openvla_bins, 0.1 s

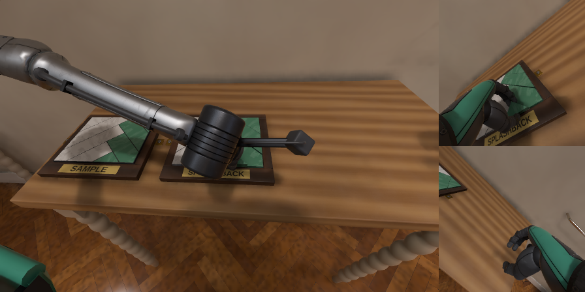R 449 -43 250, 6 69 72, -6 -72 69, 32, tips 15 24 124, 24 70 126, 6 71 126, -10 40 66, -22 39 60. L 30 27 418, 8 59 80, -6 80 -59, 22, tips 15 -28 124, 24 -65 125, 6 -65 125, -10 -42 56, -22 -41 51. Base. Head 17 34. Camera 356, -6 -69 -72

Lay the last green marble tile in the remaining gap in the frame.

128 128 128 128 128 128 85 128 128 128 128 128 128 128 128 128 128 128 128 128 128 128 128 128 128 128 128 128 20 128 132 129 129 127 128 128 126 128 128 128 128 128 128 128 128 128 128 128 128
